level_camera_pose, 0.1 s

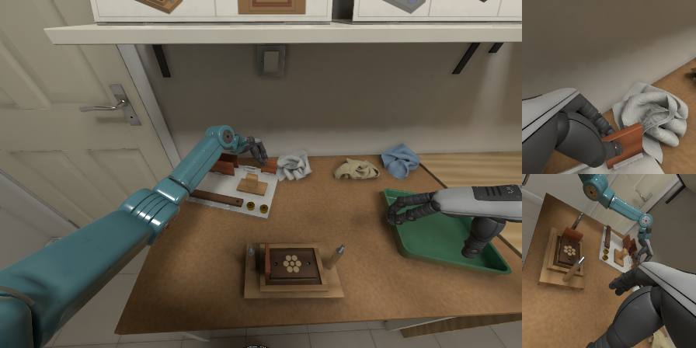R 316 307 162, 0 100 0, -81 0 58, 96, tips 15 -12 123, 21 106 124, 4 106 125. L 17 433 532, 53 84 -13, -25 0 -97, 4, tips 14 -37 124, 16 -56 125, 3 -56 125. Base. Head 11 43. Camera 499, 0 68 73, 100 0 0
R579577291500600500419500558096t500500500i500500500m500500500 L504608383553584487475500403004t500500500i500500500m500500500 B500500500 E500500

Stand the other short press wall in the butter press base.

R579577290 L504608383553584486475500403000t504472487i504520492m501509496
